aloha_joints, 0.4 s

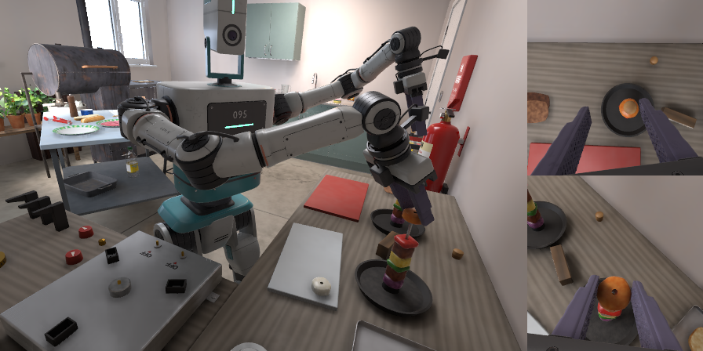R joints 86 2 -62 59 -101 74 -12, 615 122 221, 26 55 -79, 90 -43 0, 43. L joints 132 66 -99 96 90 -107 -121, 472 437 334, 32 20 -93, 54 -84 0, 65. Torso joints 372. Base. Camera 762 -461 490, -68 63 -39, 66 75 6
[2.299, 1.150, -1.725, 1.675, 1.568, -1.861, -2.117, 0.50, 1.500, 0.029, -1.085, 1.025, -1.768, 1.295, -0.206, 0.34, 0.372, 0.000, 0.000, 0.000]

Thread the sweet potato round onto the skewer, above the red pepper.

[2.299, 1.150, -1.725, 1.675, 1.568, -1.861, -2.117, 0.50, 1.414, 0.052, -1.124, 1.068, -1.803, 1.222, -0.207, 0.32, 0.372, 0.000, 0.000, 0.000]
